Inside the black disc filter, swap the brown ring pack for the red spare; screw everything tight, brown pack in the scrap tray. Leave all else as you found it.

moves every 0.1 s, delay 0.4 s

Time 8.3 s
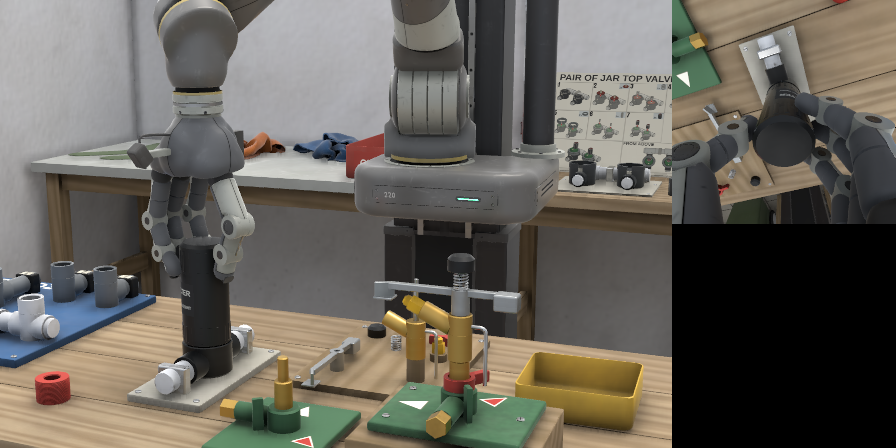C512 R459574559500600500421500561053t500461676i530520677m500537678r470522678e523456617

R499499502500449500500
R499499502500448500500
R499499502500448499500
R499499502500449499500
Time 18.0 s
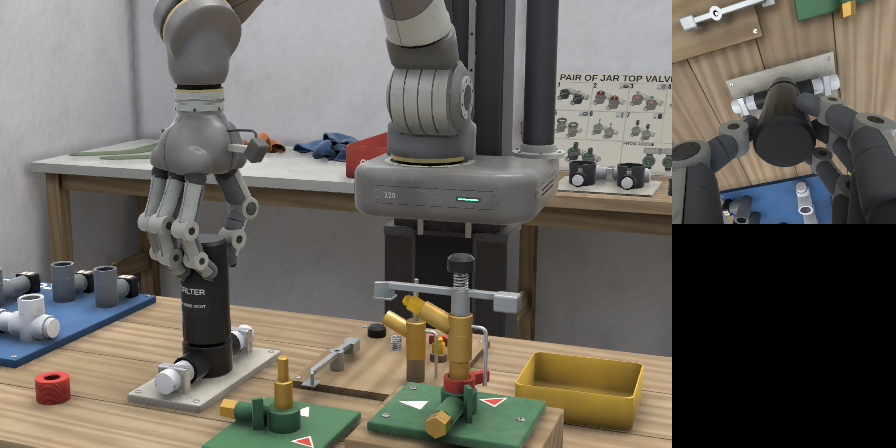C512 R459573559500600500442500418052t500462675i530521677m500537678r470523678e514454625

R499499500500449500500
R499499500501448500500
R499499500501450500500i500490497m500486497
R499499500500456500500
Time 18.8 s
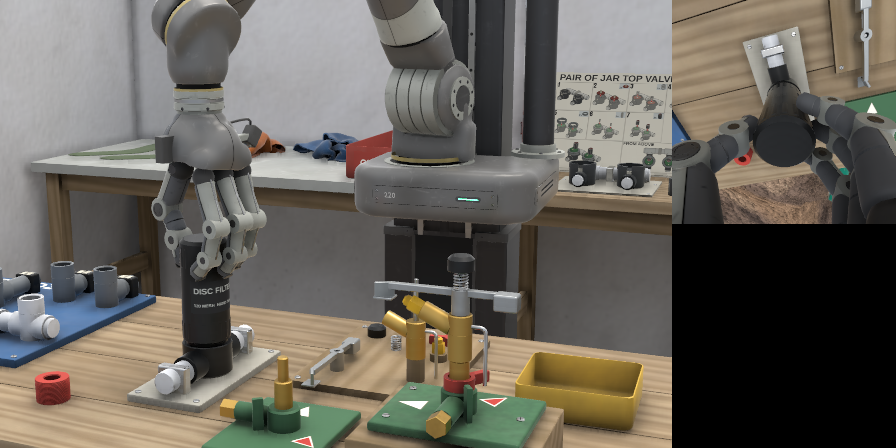C512 R459573560500600500582500442052t500462675i530521677m500537678r470523678e505453631

hold
R500500500500502500500t500519495i500493498m500488498r500489497
R500500500500503500500t500506499i500498499m500496499r500496499
Rt500499500i500501500m500501500r500501500
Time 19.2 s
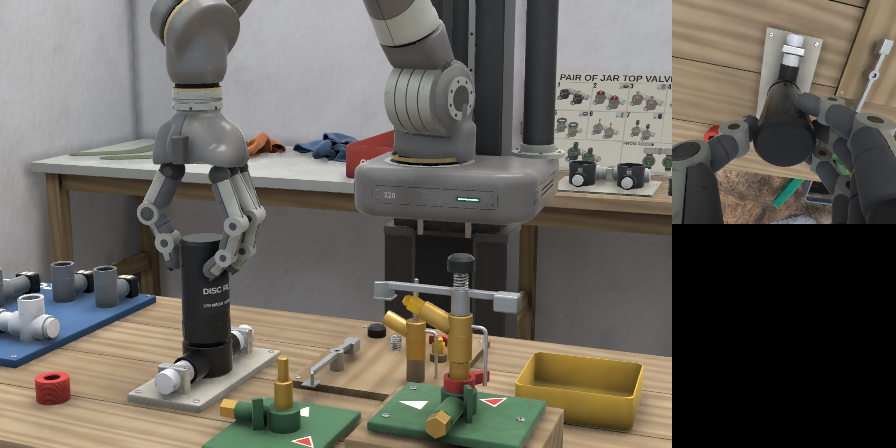C512 R459573560500600500596500473052t500462675i530521677m500538678r470523678e503453633

Rt500498500i500502500m500502500r500502500
R500500500500502500500t500497500i500504500m500503500r500503500
R500500500500505500500t500496500i500505500m500504500r500504500
R500500499501514500500t500490500i500516500m500509499r500515499
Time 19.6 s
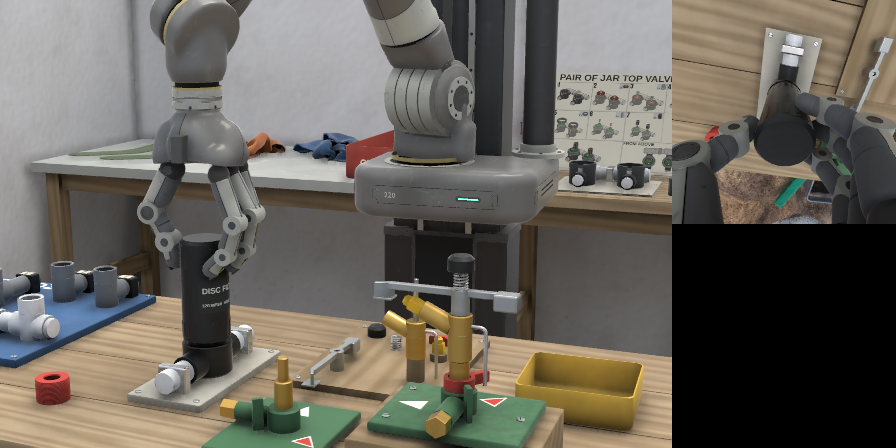C512 R459573560500600500596500471053t500462675i530521677m500538678r470523678e503453633

R500500499501525500500t500493500i500520500m500506500r500518499
R500501500500538500500t500497500i500519500m500502500
R501500501500547500500t500501500i500509500m500496500r500507500
R501499501500550500500r500501500
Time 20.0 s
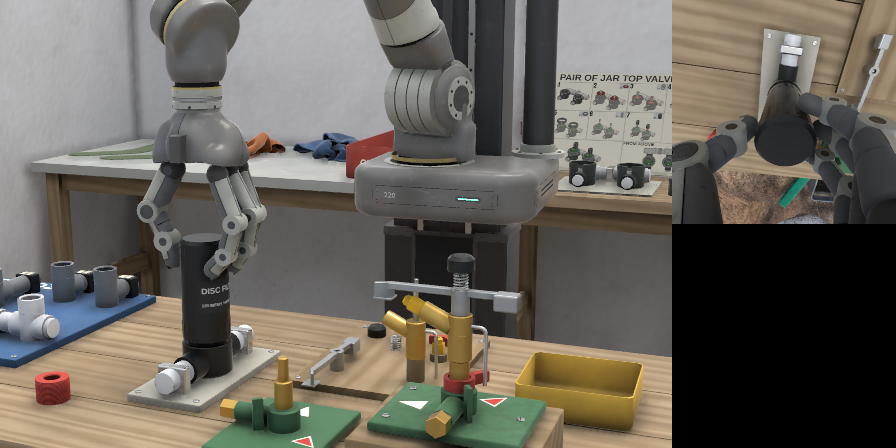C512 R459573560500600500595500467059t500459675i530524677m500541678r470527678e503453632

R500500500500551500500i500499500
R500500500500551500500
R500500500500551500500
R500500500500551500500
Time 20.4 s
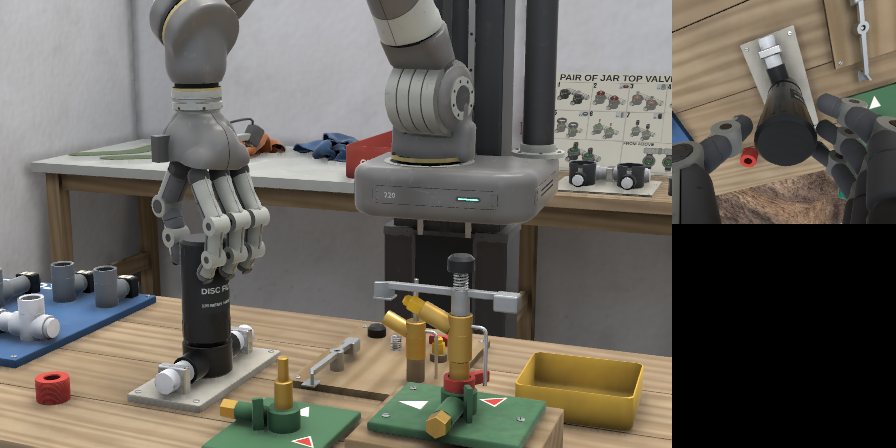C512 R459573560500600500564500423069t500454675i530543678m500546678r470543678e506453630

R500500500500550500500
R500500500500551500500
R500500500500551500500
R500500500500550500500e513501490
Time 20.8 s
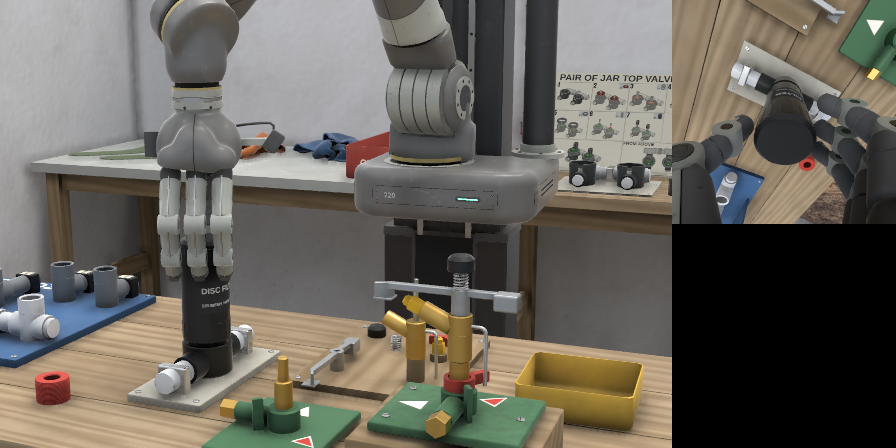C512 R459573560500600500491500400065t500455675i530543678m500543678r470543678e510453627

R500500500500551500500
R501500500500551500500
R500500500500551500500
R500500500500551500500
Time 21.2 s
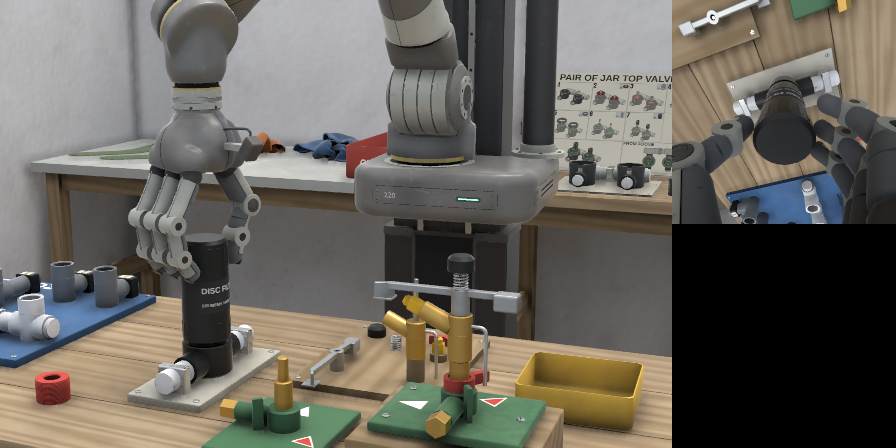C512 R459573560500600500424500435065t500455675i530543678m500543678r470543678e514454624

R500500500500551500500
R500500500501551500500
R500500500501550500500
R500500499500550501500
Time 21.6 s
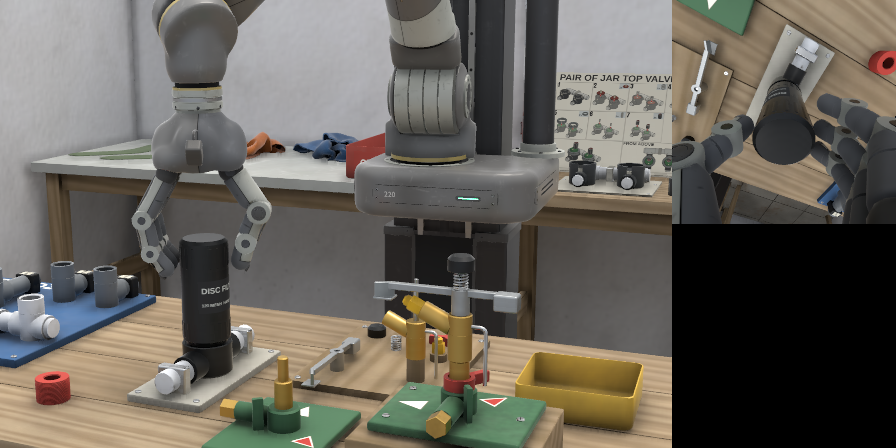C512 R459573560500600500400500508065t500455675i530543678m500543678r470543678e520455620

R500500500500551501500
R500500501500551500500
R500500500500550500500
R500500500500551500500
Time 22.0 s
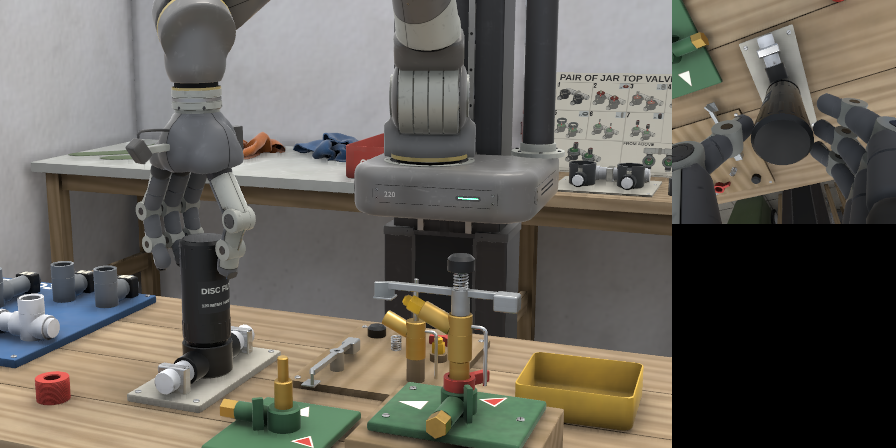C512 R459573560500600500435500576065t500455675i530543678m500543678r470543678e525457616

R500500500500551500500
R500500500500551500500
R500501500500549500500
R500500500500543500500
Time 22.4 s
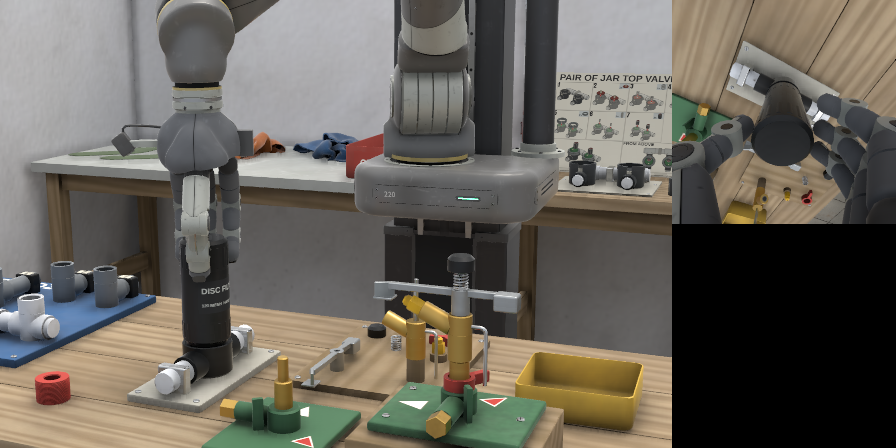C512 R459573560500600500498500600065t500455675i530543678m500543678r470543678e531460611

R500500500501534500500
R500500500501519500500
R500500500500506500500
hold
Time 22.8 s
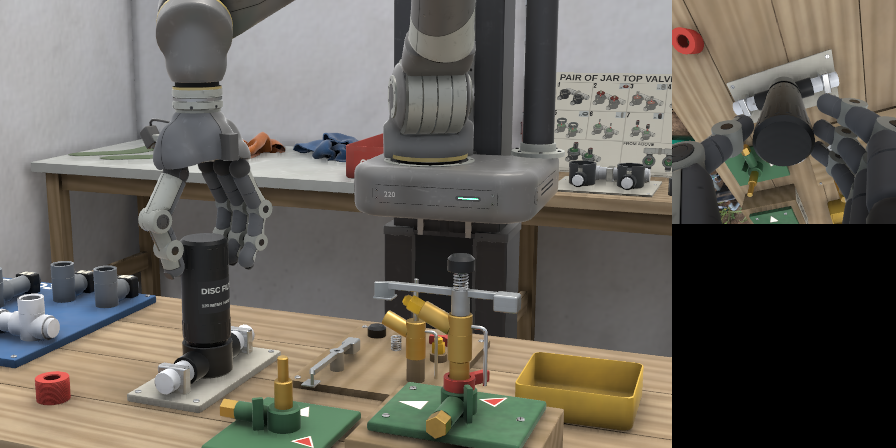C512 R459573560500600500575500566065t500455675i530543678m500543678r470543678e539465604

hold
R500500500500501500500t500504500i500496500m500496500r500496500
R500500500500503500500t500505500m500495500r500495500
Ri500495500
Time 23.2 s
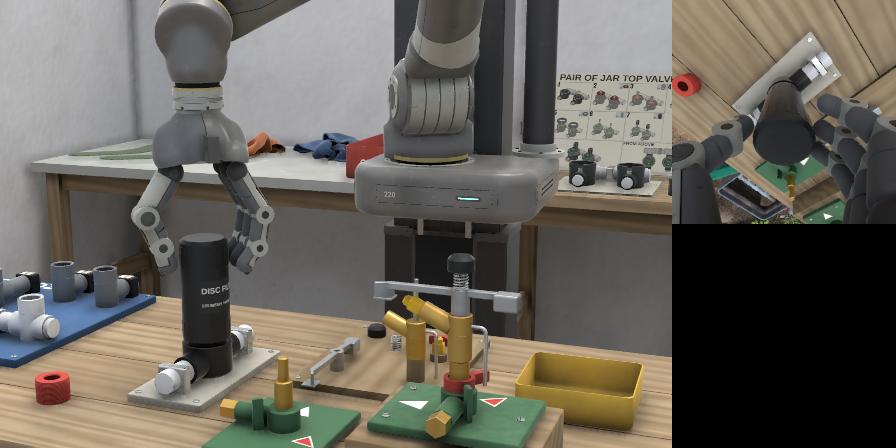C512 R459573560500600500593500538065t500455675i530543678m500543678r470543678e542469600

Rt500505500i500496500m500495500r500495500
Rt500504500i500496500m500495500r500496500
Rt500500501i500496500m500501500r500496500
Rt500499500i500496500m500501500r500496500
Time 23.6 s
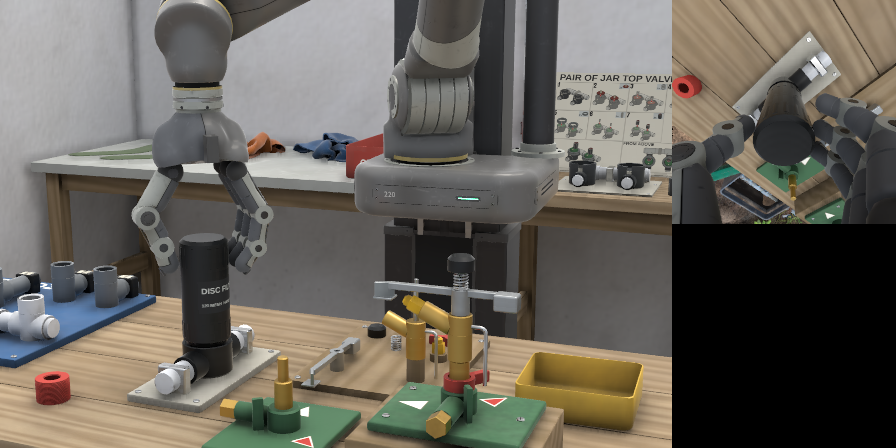C512 R459573560500600500593500536060t500457676i530540678m500540678r470541678e542469600

Ri500496500r500496500
Ri500496500r500496500
Ri500496500r500496500
Ri500496500r500496500
Ri500496500r500496500
Ri500496500r500496500
Ri500496500r500496500
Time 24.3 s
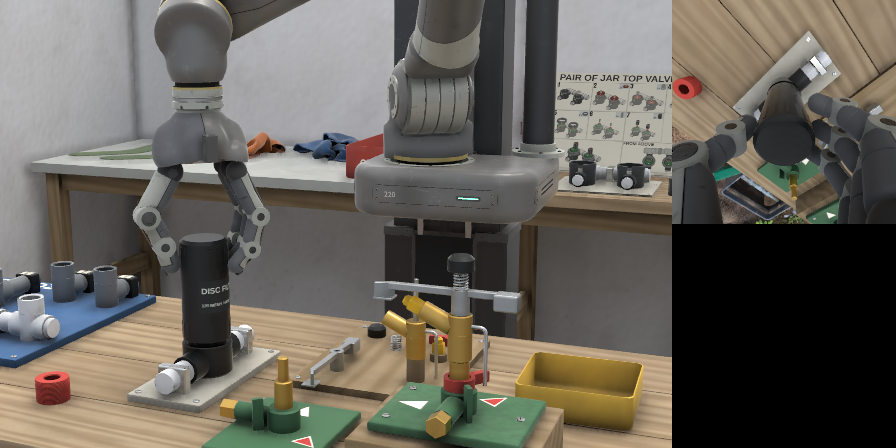C512 R459573560500600500594500535057t500459676i530532678m500539678r470532678e542469600

R500500500500498500500i500496500r500496500
R500500500500495500500i500496500r500496500
R500500500500486500500i500496500r500496500
R500500500500475500500i500496500r500501500
R499500501500463500500i500501500r500501500
R499500500500453500500t500510498i500497499m500495499r500497499
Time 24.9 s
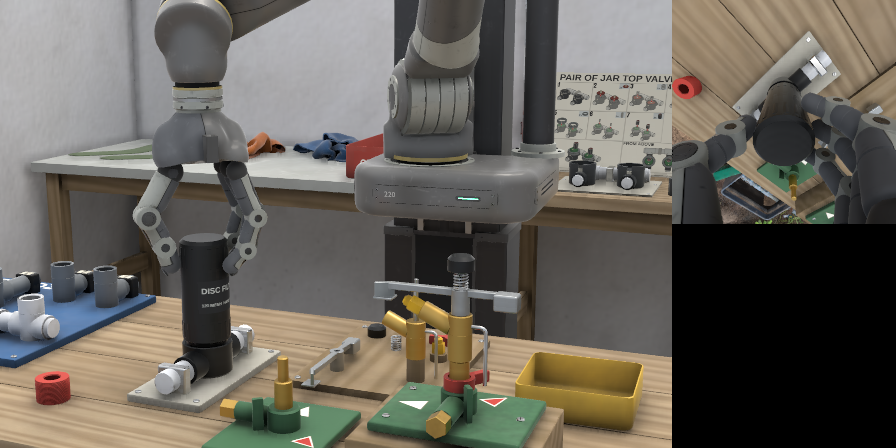C512 R459573560500600500593500536057t500459676i530526678m500539678r470526678e542469600

R500500500500449500500t500520495i500492497m500490498r500490497
R500499500500448500500t500526493i500488496m500486497r500487496
R500499501500449500500r500487496
R500499501500449500500t500525493i500490497m500485497r500487496
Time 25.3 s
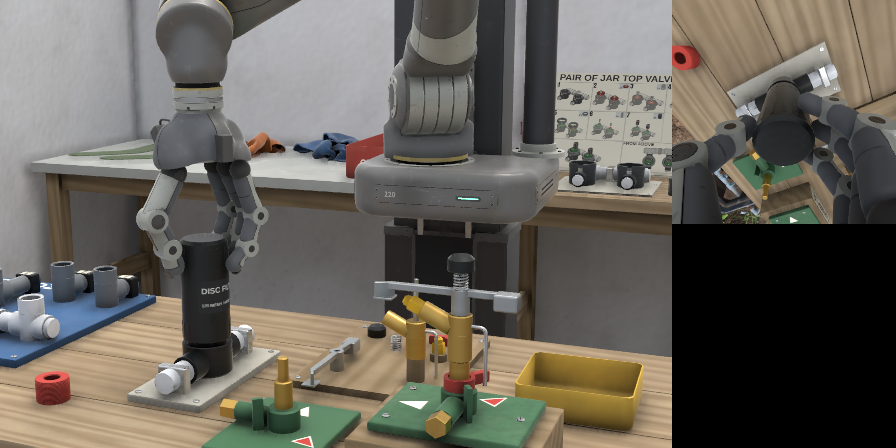C512 R459573560500600500574500568058t500458676i530523678m500539678r470525678e539465604

R500499501500449500500
R500499501500449500500r500487496
R500499501500448500500
R500499502500448499500
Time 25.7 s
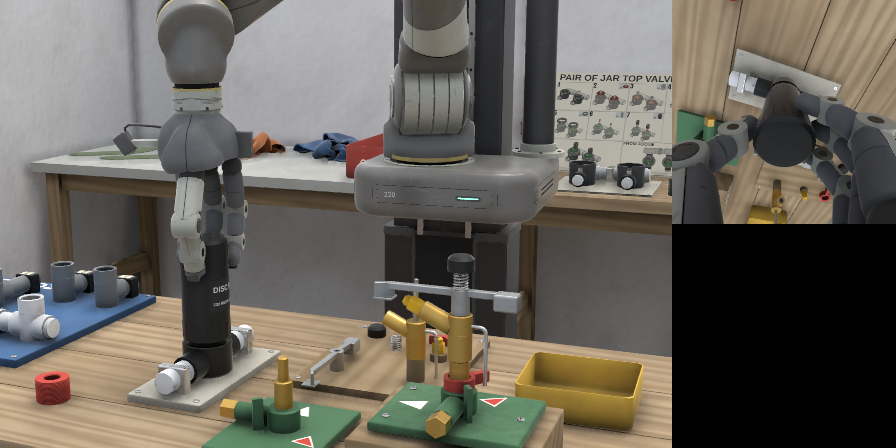C512 R459573559500600500514500599053t500462675i530521677m500538678r470523677e531460610

R500499502500449499500
R500499502500449500500
R500499502500449500500
R500499502500449499500
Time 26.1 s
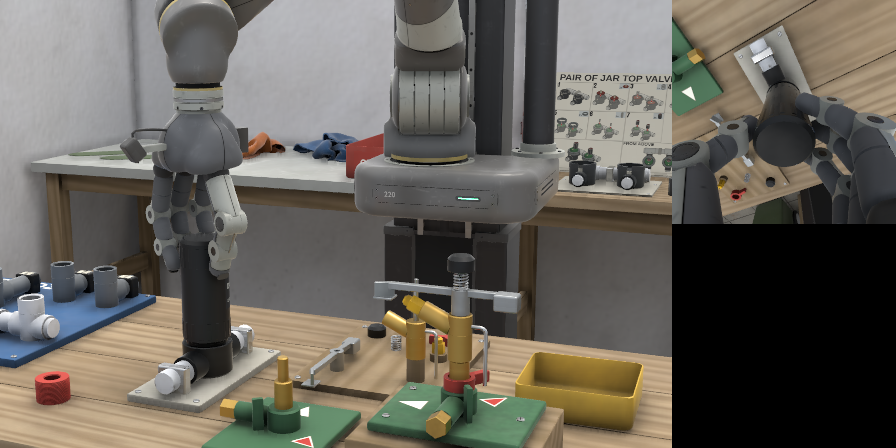C512 R459573559499600500439499580053t500462675i530520677m500537678r470523677e525456616

R499499502500448499500
R499499502500449500500
R499499502500449500500
R499499502500449499500
